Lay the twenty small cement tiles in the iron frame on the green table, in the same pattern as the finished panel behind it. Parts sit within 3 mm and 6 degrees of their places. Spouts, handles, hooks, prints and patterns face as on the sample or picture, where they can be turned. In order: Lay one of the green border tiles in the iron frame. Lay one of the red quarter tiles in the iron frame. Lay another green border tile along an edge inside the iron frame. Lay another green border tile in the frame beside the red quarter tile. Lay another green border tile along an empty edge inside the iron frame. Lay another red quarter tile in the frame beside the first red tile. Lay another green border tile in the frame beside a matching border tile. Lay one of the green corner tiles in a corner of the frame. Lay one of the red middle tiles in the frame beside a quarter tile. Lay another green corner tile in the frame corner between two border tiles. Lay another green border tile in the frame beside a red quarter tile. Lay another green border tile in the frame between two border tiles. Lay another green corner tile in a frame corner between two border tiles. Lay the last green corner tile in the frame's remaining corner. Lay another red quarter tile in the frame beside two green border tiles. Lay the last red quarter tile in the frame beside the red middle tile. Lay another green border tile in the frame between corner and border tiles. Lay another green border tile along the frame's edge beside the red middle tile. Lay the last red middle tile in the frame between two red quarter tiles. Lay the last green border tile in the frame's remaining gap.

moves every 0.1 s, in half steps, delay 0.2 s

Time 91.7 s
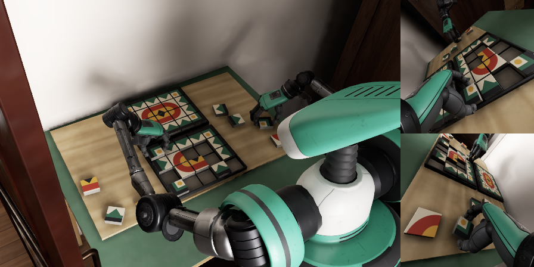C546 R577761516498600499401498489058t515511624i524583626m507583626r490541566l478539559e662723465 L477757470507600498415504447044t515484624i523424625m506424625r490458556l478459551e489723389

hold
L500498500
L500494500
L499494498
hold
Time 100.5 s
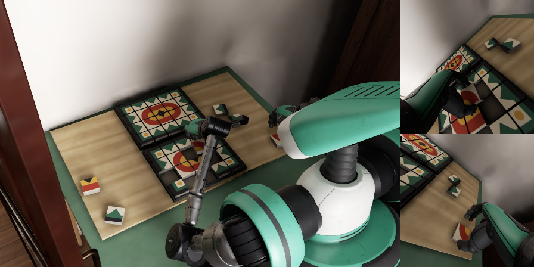C546 R586751493499600501460498592058t515511624i524582625m506583625r490540566l479539560e675727451 L517751475499600502545502411044t516483624i523424625m506424625r490457556l478458551e508745379

R503512503 L504504505e492492506
L502502499500500500500
hold
L500498500
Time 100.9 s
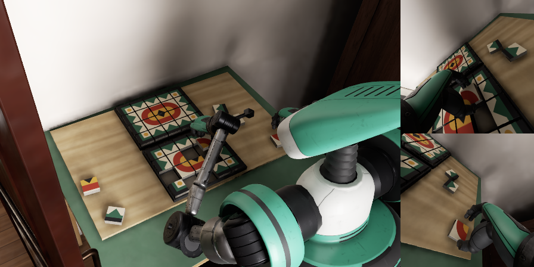C546 R589755495499600502461498592058t515511624i524582625m506583625r490540566l479539560e679725449 L519752479499600502553502415044t516483624i523424625m506424625r490457556l478458551e506741385

hold
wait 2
R499510498 L496508500
R501520497 L494516500
R501524497 L496520500
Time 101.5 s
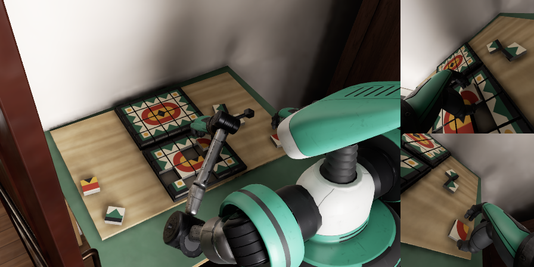C546 R588755495499600502461498592058t515511624i524582625m506583625r490540566l479539560e679726449 L519753479499600502553502415044t516483624i523424625m506424625r490457556l478458551e506741386

R500522500 L498518501500502500500
R500516500 L500512500
R500510500 L500508500
hold
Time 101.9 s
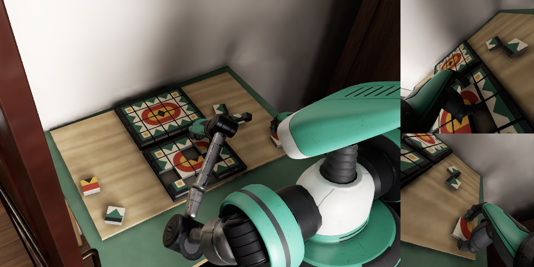C546 R589760495499600502461498592058t515511624i524582625m506583625r490540566l479539560e680726447 L518757480499600502552502415044t516483624i523424625m506424625r490457556l478458551e506741384

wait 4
Rt500506500i500495500m500495500 Lt500489499i500506500m500506499
Lt500501500i500501500m500501500
Ri500495500m500495500 Li500499500m500499500
Rt500499500i500495500m500495500 Lt500501500i500498500m500498500
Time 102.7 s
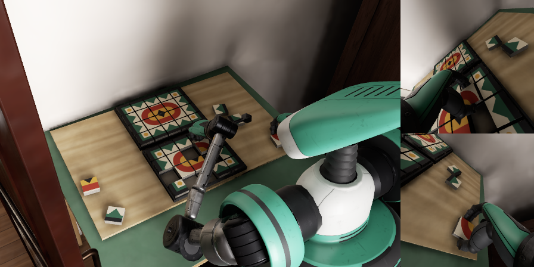C546 R588761495499600502461498592056t515511624i524582625m506582625r490540566l479539560e680727447 L518758480499600502552502415045t515484624i523424625m506424625r490457556l478458551e506742383

Rt500499500i499500500m500495500 Lt500501500i500497500m500497500
Rt500503500i500499500m500499500 Lt500502500i500497500m500497500
Rt501513499i499497500m500498499r500500499l500500498 Lt500504500i500495500m500494500r500501504l500501503
Rt501521497i499492499m500495498r500500497l501500497 Lt500503500m500496500
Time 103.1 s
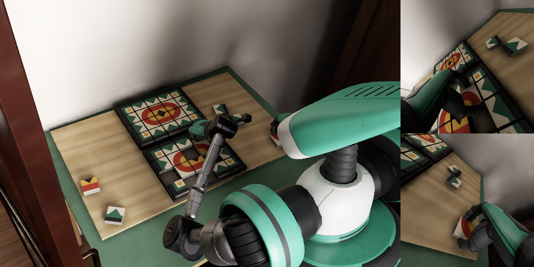C546 R588761495499600502461498592049t515513624i524576625m506576625r490540566l479539560e680727447 L518758480499600502552502415049t515486625i524422626m506422625r490457556l478458551e506742383

Rt501521496i499490498m500491497 Lr500502507l501502506
Rt501520496i499488498m500489497r500500497l501501497 Ll500501504
R500492500r500500497 L500494500r500500503l500500502
R502480499l500500498 L500484500r500500502l500500502
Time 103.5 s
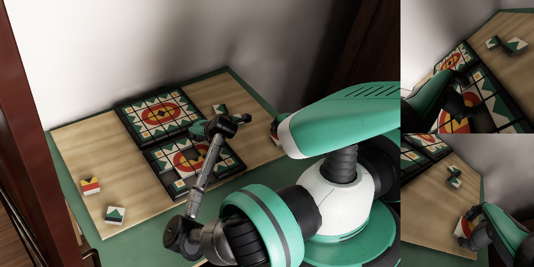C546 R588761495499600502461498592045t515517624i523577625m506577625r491540563l479539557e680727447 L518758480499600502552502415057t515490625i524417626m507417625r490458560l478460554e506742383

R499468498r500500497l500500498 L499474498r500500502
R497462497500498500500 L498468494500498500500t500499500
R484464494500488500500r499500497l500501498 L484466483500492500500r500500502l501500502
R468472485499474498500 L465468463500486500500r500501501
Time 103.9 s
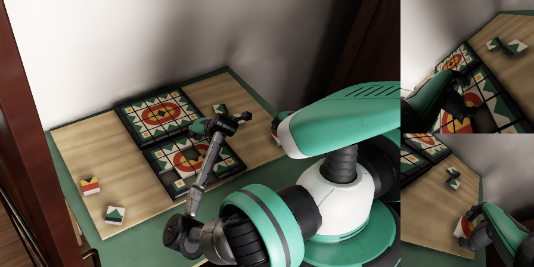C546 R589758495499600502461498592045t515517624i523576625m506577625r491540561l479540555e680726448 L518756480499600502552502415057t515490625i524417626m507417625r490459564l478460557e506741384

R449482476499460498500 L445470441500478500500
R434490471500448500500r500501499l500501498 L427472424499472498500
R426496468500440500500 L419476415499468498500e464502446
R424498464500436500500 L417482411498466501500e465500441
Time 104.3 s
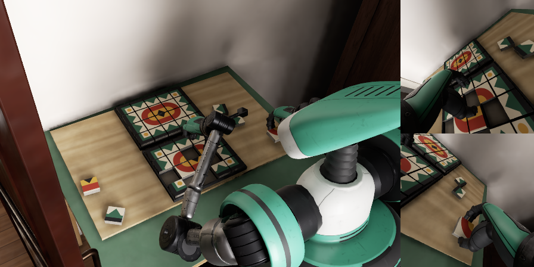C546 R582751492499600502445498583045t515517624i523576625m506577625r490540558l478540553e676726452 L511748472499600502561502421057t515489625i524417626m506417625r490460566l479461559e503741381

R423498465501436502500r500501499 L416486412498466501500e472500438
R423498465499438503500 L416492412498466501500e477498434
R422500463498438501500 L415500410497464499500e481498428
R420500464500436500500r500502499 L415508410497464499500
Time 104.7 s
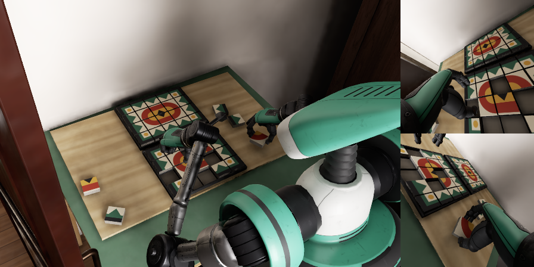C546 R568751485499600501416499555045t515517624i523576625m506577625r490541557l478541551e667729458 L496743456499600502576502435057t515489625i524417626m506417625r490460566l479460559e496742368

R421500466500436500500 L415516410498466501500
R423500465498436501500 L415522410498466501500
R423500465499438503500 L416526412498466501500
R423500465501440502500 L418532413498466501500
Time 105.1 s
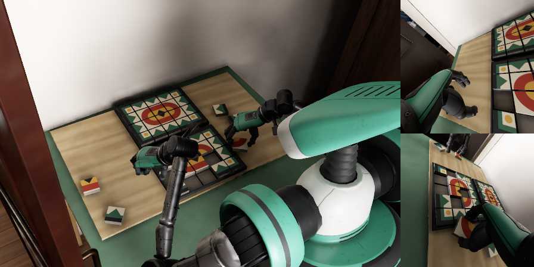C546 R548751476499600500400499504045t515517624i523576625m506577625r490543556l478541551e651731464 L476744434499600501592502460057t515489625i524417626m506417625r490460566l479460559e493741351

R433502469500446500500 L428534422498470501500
R449502476500456500500 L442530438498476501500
R465502484501472502500 L461524458498484501500e508496466
R484502494501486502500 L483518479500492500500e503496481
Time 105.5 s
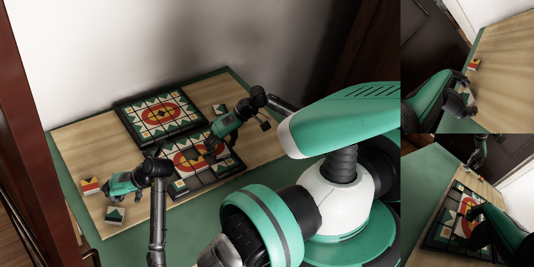C546 R532751469499600499409499460045t515517624i523576625m506577625r490543556l478541551e631730468 L459750415498600501598502483057t515489625i524417626m506417625r490460566l479460559e496741335

R497502499 L495510493
hold
hold
hold
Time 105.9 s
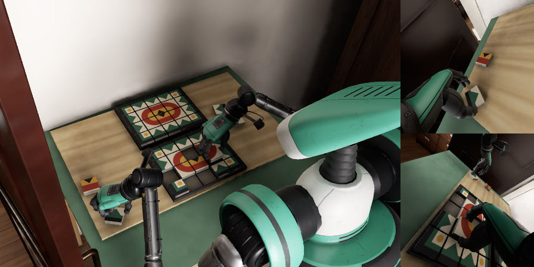C546 R527752467499600499415498447045t515517624i523576625m506577625r490543556l478541551e625729468 L453754410499600501600501490057t515489625i524417626m506417625r490460566l479460559e497741331

hold
hold
R500506500 L502510499
R498514501500502500500 L501520497
R498518501 L499524498
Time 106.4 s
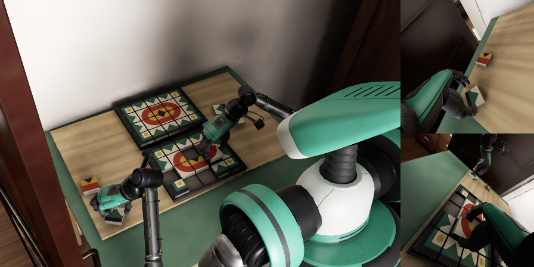C546 R527752467498600499415498447045t515517624i523576625m506577625r490543556l478541551e625729468 L453754410498600501599502490057t515489625i524417626m506417625r490460566l479460559e497741331

R500516500 L500522500
R500512500 L500518500
R500508500 L500510500
hold
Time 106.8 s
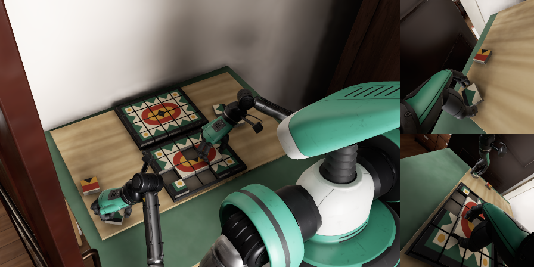C546 R527756467498600499415498448045t515517624i523576625m506577625r490543556l478541551e626730467 L453759409499600500599501490057t515489625i524417626m506417625r490460566l479460559e499741329

hold
L500500500
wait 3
Rt501510498i500494499m500495499 Lt500495500i500505500m500505500
Rt501500500i500499500m500499500
Rt500499500i500501500m500501500 Lm500505500
